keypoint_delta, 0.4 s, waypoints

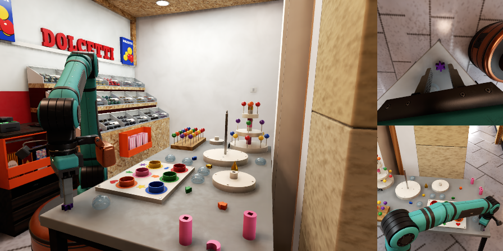R -329 284 559, 0 100 0, -65 0 76, 39. Camera 1101, 0 15 99, 100 -1 0

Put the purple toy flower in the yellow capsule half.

R500516500495499496504499503
